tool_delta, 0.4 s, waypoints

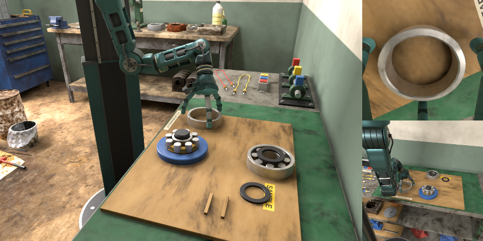R 84 458 946, 0 100 0, -15 0 99, 148, tips 0 -85 152, 73 42 152, -73 42 152. Base. Camera 502, 0 46 89, 100 1 0

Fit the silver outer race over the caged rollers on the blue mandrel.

R499500511500500500500t500500500i500500500m500500500 B500500500
